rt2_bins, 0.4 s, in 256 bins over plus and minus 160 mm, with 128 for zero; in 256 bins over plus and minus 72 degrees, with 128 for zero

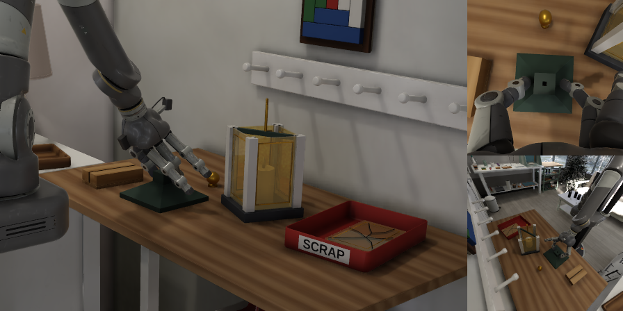R 560 192 66, 49 3 -87, 6 -100 0, 56, tips 0 -41 176, 30 125 157, 0 39 178, -30 125 157. Camera -472 -1190 561, 65 72 -25, 75 -66 4

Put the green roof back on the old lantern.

0 128 128 128 128 128 128 219 128 138 127 128 126 130 128 115 127 128 127 130
